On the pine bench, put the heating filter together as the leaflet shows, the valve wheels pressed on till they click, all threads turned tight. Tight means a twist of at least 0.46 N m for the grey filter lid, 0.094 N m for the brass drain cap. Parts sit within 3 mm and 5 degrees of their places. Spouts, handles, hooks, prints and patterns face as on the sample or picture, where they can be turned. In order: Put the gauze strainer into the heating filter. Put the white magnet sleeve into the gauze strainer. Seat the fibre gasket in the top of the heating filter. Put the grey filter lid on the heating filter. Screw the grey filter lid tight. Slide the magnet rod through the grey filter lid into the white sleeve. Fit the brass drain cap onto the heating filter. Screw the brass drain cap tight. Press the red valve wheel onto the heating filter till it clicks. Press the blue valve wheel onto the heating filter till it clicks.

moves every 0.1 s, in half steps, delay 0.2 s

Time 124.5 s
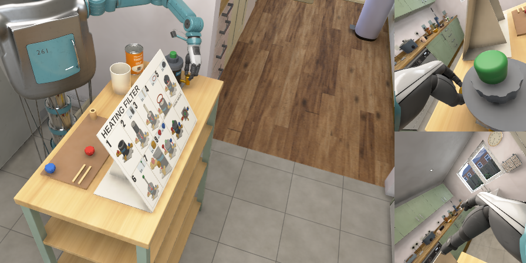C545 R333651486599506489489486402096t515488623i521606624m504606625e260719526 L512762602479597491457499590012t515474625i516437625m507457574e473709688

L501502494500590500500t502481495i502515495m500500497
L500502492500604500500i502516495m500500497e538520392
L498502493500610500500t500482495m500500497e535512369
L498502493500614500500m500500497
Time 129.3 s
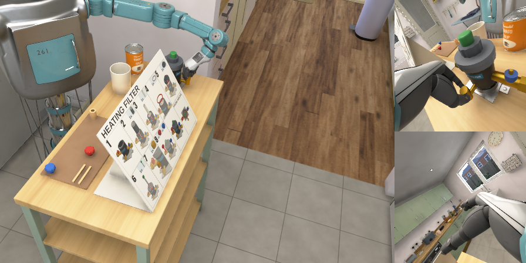C545 R333650486599506489489486402096t515488623i521606624m504606625e260719526 L512763601484597516572500569011t515473624i516440625m507456568e481714645

Lt501488497i502511496
L500498502t500496499i500503499m500500501
L501498502500490500500t500501500i500499500
L503498503500450500500t500502500e499494580
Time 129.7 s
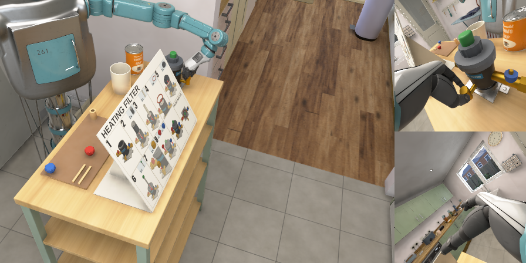C545 R333650486599506489489486402096t515488623i521606624m504606625e260719526 L512763601484597517572500570011t515473624i516439625m507456565e481714646

L505498505500410498500t500502500i500499500
L502498509498390500500t500502500i499498500
L502498507498386500500t500502500i499497500
L501500504498392500500t501501500i500498499
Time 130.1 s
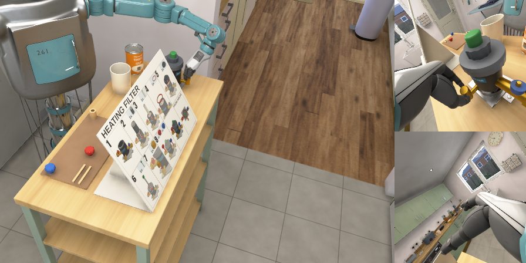C545 R333651486599506489490486402096t515488623i521606624m504606625e260719526 L512762602479597509536499593014t515476624i516436626m507456567e480713668

L501500502498402500500t501499500i500501499m500501506
L500500502496432499500t501495501i500501500m500500508
L500500500496470501500t500495500i500499500
Lt500495500
